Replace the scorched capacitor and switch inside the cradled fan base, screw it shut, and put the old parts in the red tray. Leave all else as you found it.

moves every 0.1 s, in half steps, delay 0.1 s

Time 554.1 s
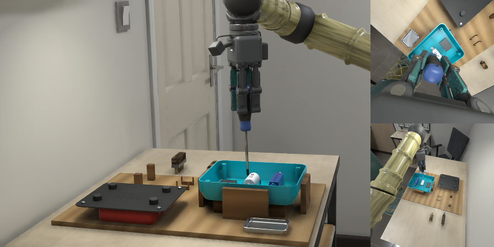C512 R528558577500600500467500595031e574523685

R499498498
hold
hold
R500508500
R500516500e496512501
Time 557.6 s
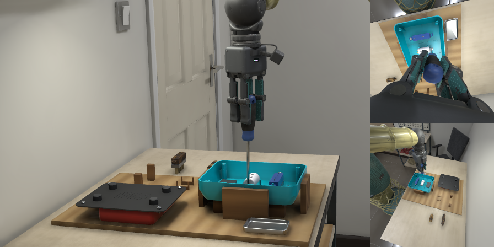C512 R528564576499600500422499438031e601472665

R498506501502620499500e537442427
R498506501502598499500
R501506502502550499500
R501506502502514499500
hold
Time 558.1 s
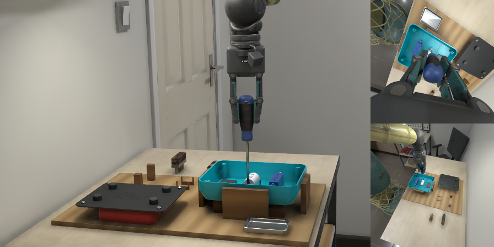C512 R528564576499600499401499511031e610459650

hold
R500492500
R500482500502492499500
R500482500502450499500e486522534
R500492500500406500500e464548564
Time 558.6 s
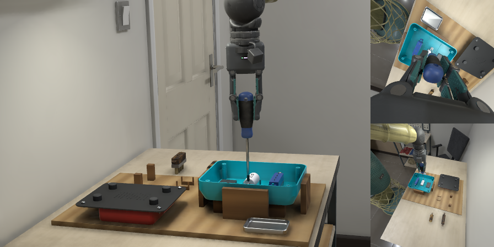C512 R528561576500600500400500505031e611459650

R499500503500386500500e456560573
R500498500500382500500
R501496497500382500500e458560558
R501496497500382500500e456564554
R498500501500386500500e460562546
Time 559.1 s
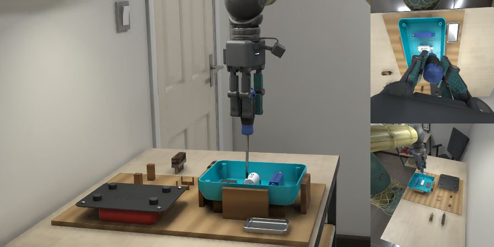C512 R528560576499600500440500420031e601473667

R498500501500388500500
R501498497500388500500e466556532
R502496499500386500500e466560532
R498498501500388500500
R498498501500392500500e471552520
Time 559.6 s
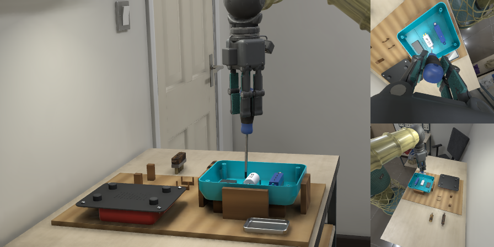C512 R528560577500600500551500414031e591489678

R501498497500394500500e471552520
R502500499500392500500e474550517
R500500500501392502500e475548512
R500498500501392502500
R499496498500394500500e476546510
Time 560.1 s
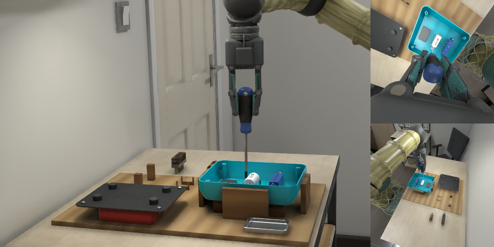C512 R528560577499600500600501498031e584503683

R501498497500394500500
R500500500500392500500e478542505
R500498500501392502500e478544505
R500498500501394502500e478544503
R500498500500392500500e480542502
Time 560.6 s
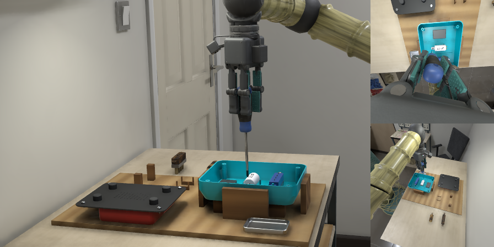C512 R528559577499600500555501583031e578515685

R500498500500392500500e481540500
R500498500500394500500e483538499
R500498500500392500500e482538497
R499498498501412502500
R499498498501454502500
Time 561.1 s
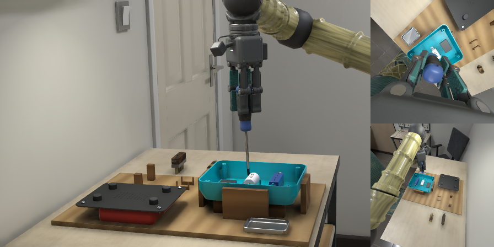C512 R527558577500600500460500591031e573526686

hold
hold
hold
R500508500
R500516500e504492501
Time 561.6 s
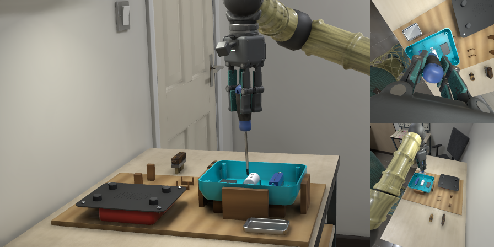C512 R527558577499600500449500586031e573527685

R500520500e507486502
R500516500e507486502
R500514500e504492501
R500512500499500498500
R500510500
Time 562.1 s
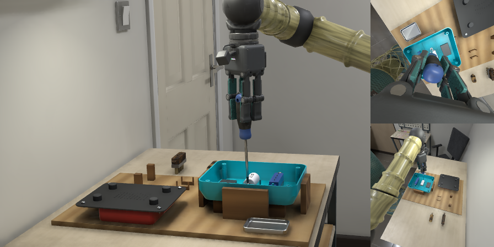C512 R527563577499600500449499586031e574525686

R500508500500508500500
R502506499500546500500e506486500
R501506502502586499500e513472500
R501506502501604497500
R501506502499608498500e516464499
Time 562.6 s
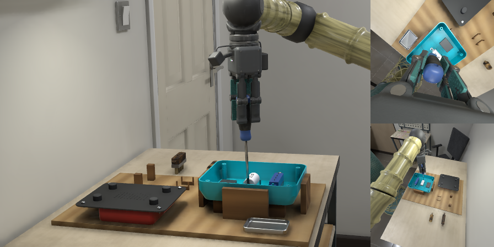C512 R527564578500600500490500600031e575522686

R503506501500608500500e516466497
R502506499502608499500
R502506499501608497500e518458492
R502506499500610500500e518460492
R502504499500610500500
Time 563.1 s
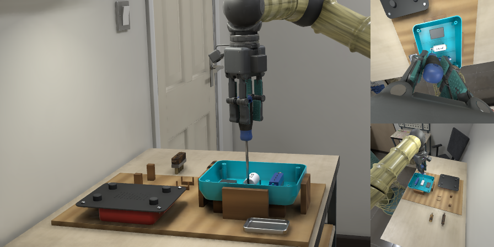C512 R528564578500600500579500561031e581511685

R501504497500608500500e521454487
R503504497502608499500
R501504497502610499500e524452482
R501504497500608500500
R501504497500586500500e517462482
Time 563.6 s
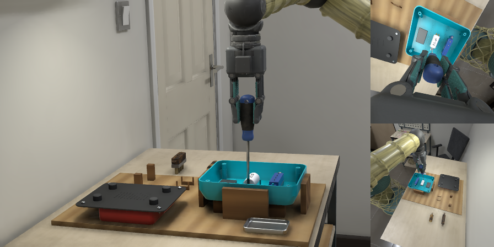C512 R529564577500600500594500466031e587498682

R499506498502558499500
R499506498502544499500
R500500500500484500500e497508505
hold
hold
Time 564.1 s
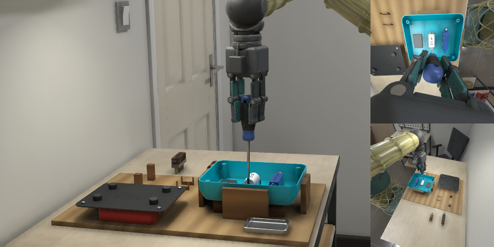C512 R529564577499600500583501444031e590492679

hold
hold
R499502498500508500500
R498502501500518500500
R500504500500520500500
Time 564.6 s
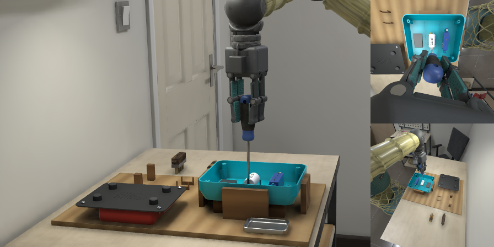C512 R529564577500600500582500442031e589493680

R500504500500520500500
R500504500500522500500
R500504500500522500500e503494497
R500504500500522500500
R500500500500494500500
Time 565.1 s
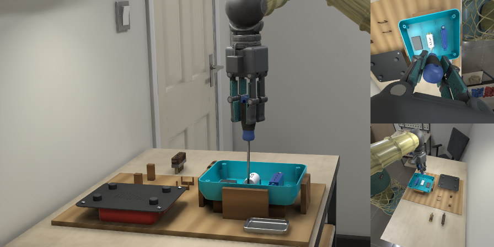C512 R529564577500600499569500427031e591490679

hold
R500500500500496500500
hold
R499500498
hold
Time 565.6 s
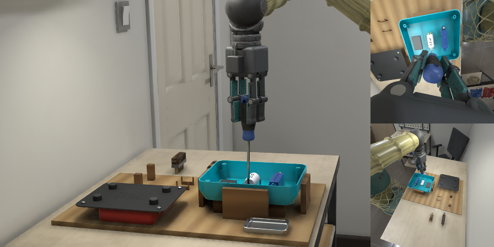C512 R529564577500600499572500430031e591491679

R500498500
R500494500
R500486500
R499482498
R499488498
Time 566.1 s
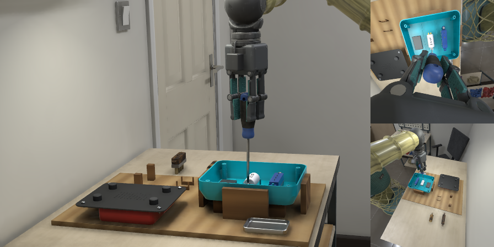C512 R529562577500600499572500430031e591490679

hold
hold
R497486499
R498472501500502500500
R512466511505512496500
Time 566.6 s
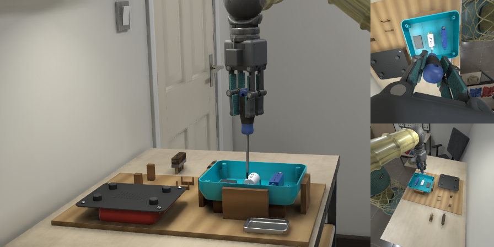C512 R528559577500600499572500430031e592489678

R529468524508524491500e523478501
R547480542510534486500e534480514
R559494561512540484500e544480526
R565502572511542482500e549484535
R566504573510544480500e551490540
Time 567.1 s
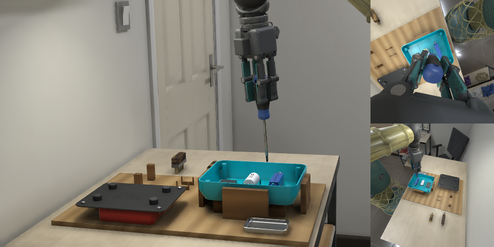C512 R539554588511599505549500413031e600483681

R563506578510544478500e551498547
R562510583508544479500e553506554
R553528580506542479500e545516555
R538552574503544478500e531528551
R511578555501544477500e503538537
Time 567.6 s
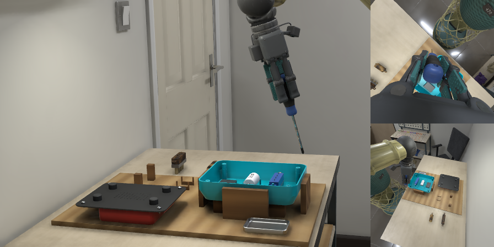C512 R555559609531595503511500401031e614484695

R489592537499542477500e478542524
R481592531500544479500e473546521
R480580530498542482500e480546523
R490554520498526488500
R493530511499512496500
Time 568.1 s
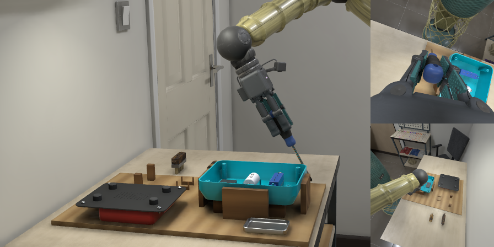C512 R552582619547587486471500404031e611496703

R487520504502504506500
R475520506504500511500
R467532509507498521500
R468538510509500529500e505498503
R475538508510500532500
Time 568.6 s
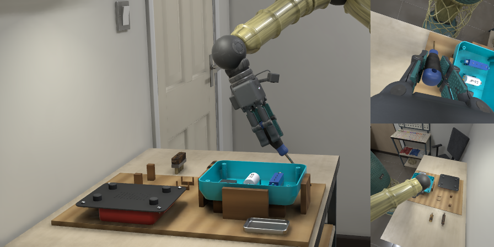C512 R546588622539591488469500405031e609497703

R479538507511500534500
R481534506511498534500
R482534504510498532500
R482540504510500530500e508492498
R480550504509500529500e497498497
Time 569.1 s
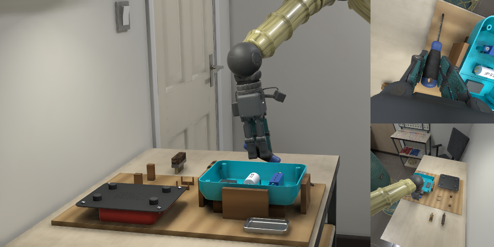C512 R540598624512599497469500405031e612494703

R483558506506500519500
R485558505503500510500
R490550501
R494538502501498504500e485514499
R498520501
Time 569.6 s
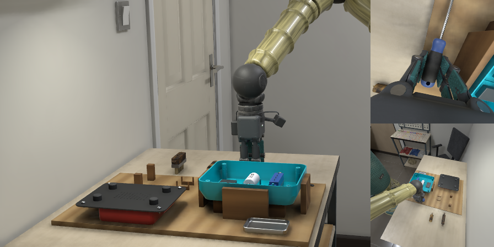C512 R536611625502600500468500405031e608496701

R500508500
hold
R501500497501498504500
R501500497501498504517
hold
hold
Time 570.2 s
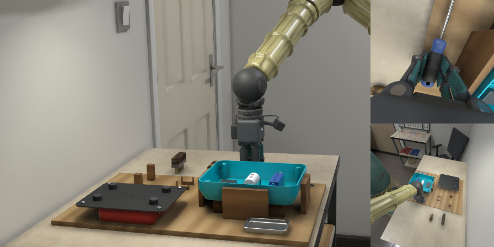C512 R535613625501600500469500405030e607497701

hold
R500500500
hold
hold
hold
R499472498
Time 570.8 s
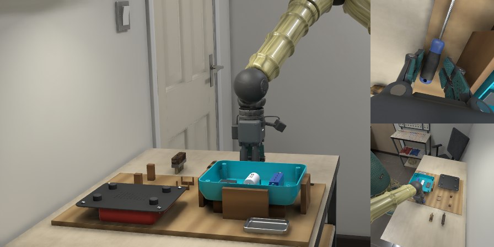C512 R536613625500600500469500405048e607497701

R499444498e524482503
R500432500e529480505
R500434500e527480504
R497434499500504500500e525478498
R491438492500508500500e516476491
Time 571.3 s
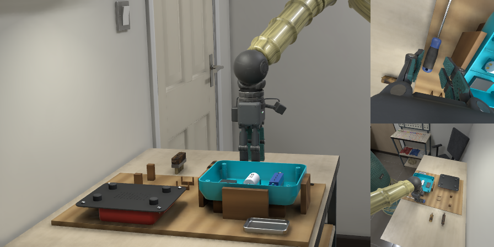C512 R536600625500600500469500405048e613493702

R469454468500518500500e483476466
R444474444500526500500e449476439
R427492429499530498500e431480423
R426498425500530500500e427486416
R426500427500530500500e429492418
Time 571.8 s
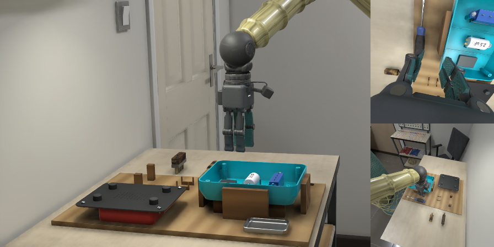C512 R525590615500600500452500412048e606486690

R426500425501532502500e431496417
R423502424501532502500e435502416
R425502423500530500500e439504415
R426500425498530501500e441508416
R424500428499530503500e446510417
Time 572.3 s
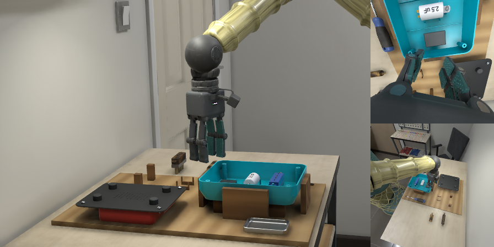C512 R505590595501600500429501430048e587486667

R424500428501530502500e447516414
R424502426501530502500e449520413
R424502426501532502500e451524413
R429502430501530502500e457528417
R445504446499522503500
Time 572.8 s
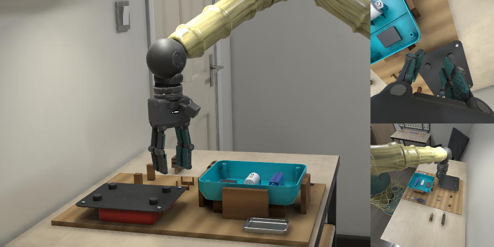C512 R486590576501600500413501450048e572491643

R464506465499516503500
R482502485
R494502496
hold
R501500502
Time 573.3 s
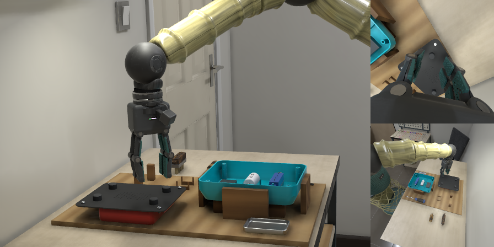C512 R475590566500600500407500464048e567495632

hold
hold
hold
R500524500500500500484
R502546499
R502558499e485524500
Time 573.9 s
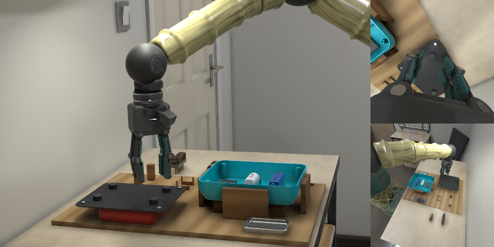C512 R475592566500600500407500464042e567495632

R503552501e486522502
R503538501e490516501
R500524500e494510500
R499512498
hold
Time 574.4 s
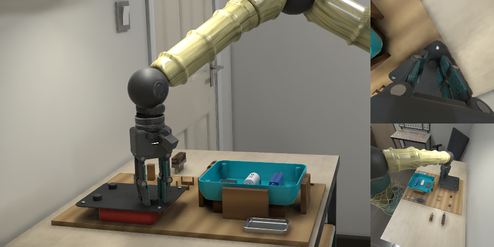C512 R475604566500600500407500464032e564500632

hold
hold
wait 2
R500500500
R501502502
R501506502
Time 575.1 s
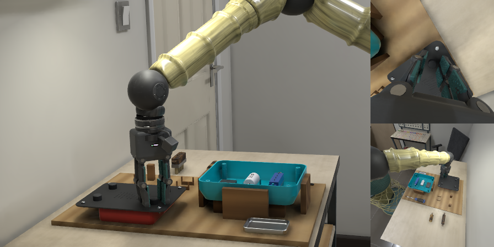C512 R475605566500600500407500464032e564501632

R500508500
R499506498
R500500500
hold
hold
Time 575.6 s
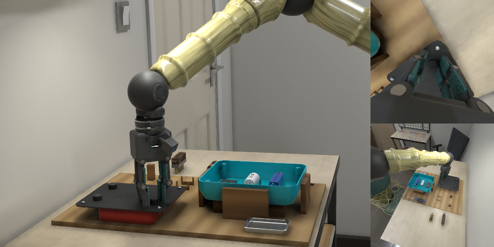C512 R475605566500600500407500464032e563501632

hold
hold
hold
R499500498500500500468
hold
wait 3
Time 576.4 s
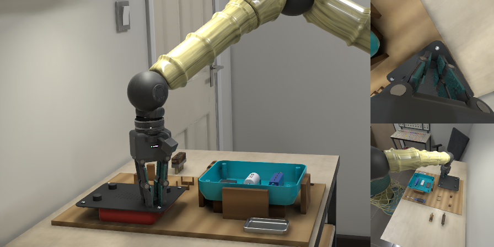C512 R475605566500600500407500464017e563501632

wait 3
R500498500
R500496500
R500494500
R500492500
R502490499
R502490499
R500492500
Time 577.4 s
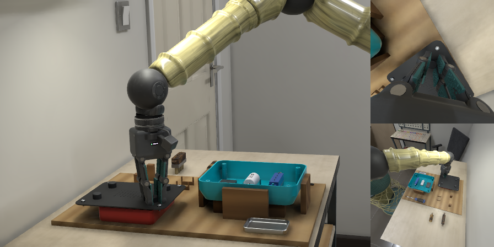C512 R475604566500600500407500464017e564500632

R500494500
R500496500
hold
hold
hold
R500472500
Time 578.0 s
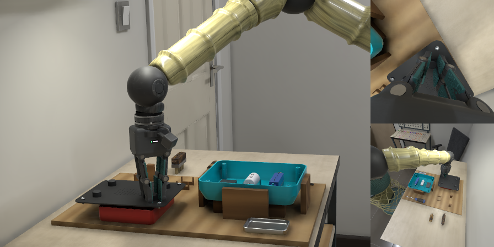C512 R475603566500600500407500464017e564500632

R502444499
R506430500e518472505
R515436501e522470510
R542458506e531460519
R571478506e540452527
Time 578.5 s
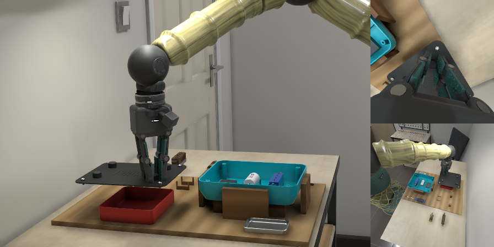C512 R477590566500600500407500464017e568494633

R587490508e545452530
R587496510e545454530
R587500508e545458528
R588498507502502499500e544460526
R591498509
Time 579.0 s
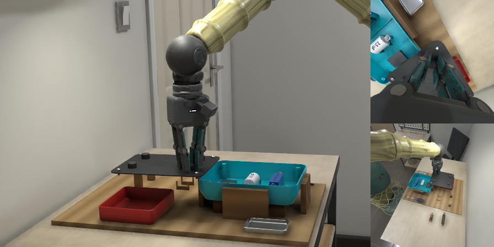C512 R496588568499600500407499464017e580481641

R589498509
R588498507e545466523
R588498507e546468525
R589498509499500498500
R589498509
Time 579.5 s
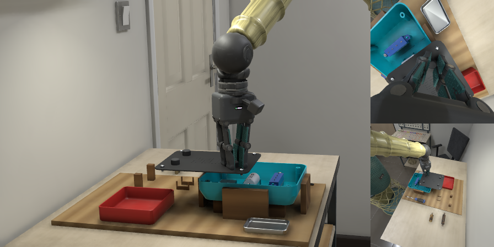C512 R523588571499600500406499465017e593471647

R587500508e545470515
R576502507e538476513
R545508504e521488506
R517510501e504498499
R504508499
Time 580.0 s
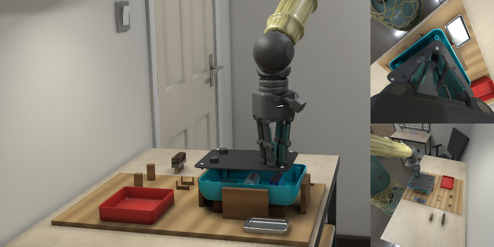C512 R542588573499600500406499465016e604464651

hold
hold
hold
hold
hold
hold
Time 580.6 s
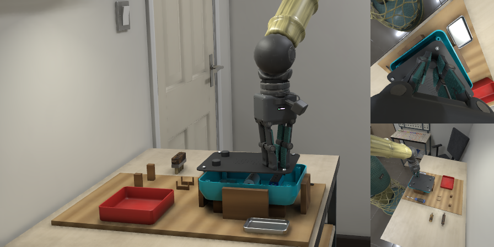C512 R543590573500600500406500465016e603464651

R502500493501504502500
R504502486501506502500
R507502481502506499500
R506504479500506500500
R504506486
